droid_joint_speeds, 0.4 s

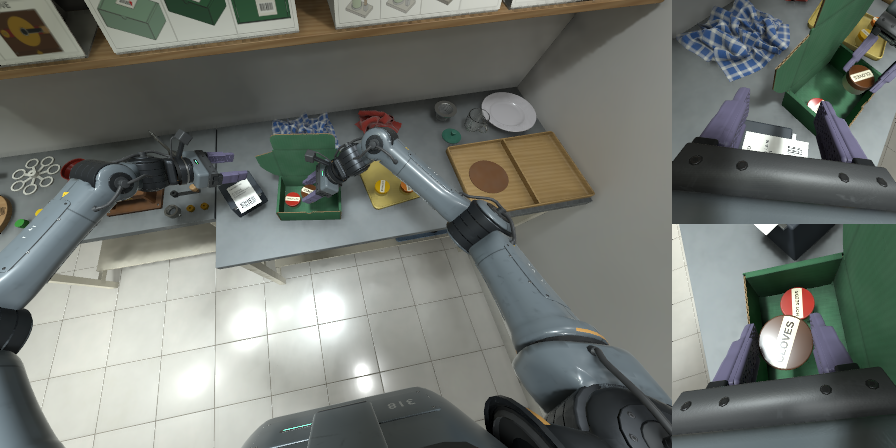R joints 55 19 -54 68 -66 -8 -142, 587 15 121, 10 66 -74, 99 -16 0, 54. L joints 73 51 -83 77 -36 24 -121, 659 210 204, 38 -73 -57, -88 -47 0, 70. Torso joints 509. Base. Camera 215 -10 756, 36 -6 -93, -18 -98 0

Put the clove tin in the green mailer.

[0.02, -0.06, -0.03, -0.09, 0.03, 0.01, -0.03, 0.53, 0.00, 0.00, 0.00, 0.00, 0.00, 0.00, 0.00, 0.26, 0.000, 0.000, 0.000, 0.000]
